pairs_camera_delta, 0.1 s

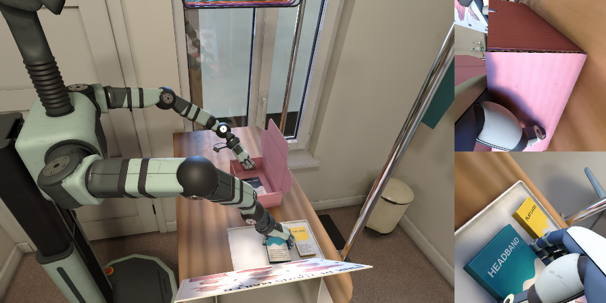R 166 308 896, -2 80 60, 100 -2 6, 64, tips 13 0 106, 18 77 105, 3 77 105, -10 78 102. L 99 68 1196, 56 62 55, -29 -48 83, 4, tips 7 -30 104, 18 -46 104, 4 -48 104, -10 -50 102. Base. Camera 1661, 1 -80 -60

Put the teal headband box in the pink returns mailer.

R: position x=-1 y=-7 z=-3 rotation rx=+0.0 ry=-0.1 rz=+0.3 grip=-15 thumb thumb_x=+1 thumb_y=+21 thumb_z=+1 index index_x=+0 index_y=-13 index_z=+0 middle middle_x=+0 middle_y=-8 middle_z=+0 ring ring_x=+0 ring_y=-2 ring_z=+0 | L: position x=+0 y=+0 z=+0 rotation rx=-0.1 ry=+0.0 rz=+0.0 grip=-4 thumb thumb_x=+5 thumb_y=-18 thumb_z=-7 index index_x=-1 index_y=+7 index_z=-3 middle middle_x=+0 middle_y=+7 middle_z=-4 ring ring_x=+0 ring_y=+4 ring_z=-2 | base forward=+0 left=+0 turn_left=+0.0
